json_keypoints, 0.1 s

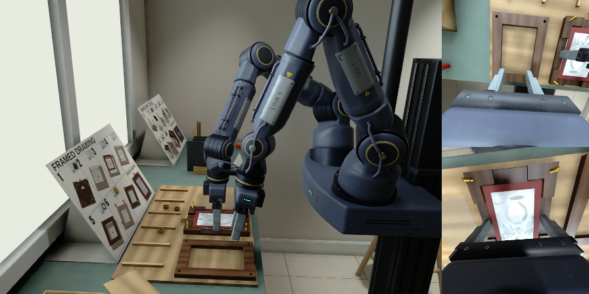R 453 58 31, 0 0 -100, 1 100 0, 110. L 401 250 102, 20 3 -98, 0 -100 -3, 46. Base. Camera 422 1007 549, 3 -95 -30, -100 -3 2
{"right": {"points": [453.3, 58.1, 150.8, 452.1, -7.4, 31.1, 454.0, 122.6, 30.5]}, "left": {"points": [377.0, 246.8, 219.9, 401.3, 217.3, 101.5, 401.3, 283.1, 103.4]}, "base": [0.0, 0.0, 0.000]}

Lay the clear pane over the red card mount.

{"right": {"points": [453.1, 58.1, 160.0, 452.2, -7.3, 40.3, 454.0, 122.7, 39.8]}, "left": {"points": [377.0, 246.8, 219.9, 401.4, 217.3, 101.5, 401.3, 283.1, 103.4]}, "base": [0.0, -0.1, 0.000]}
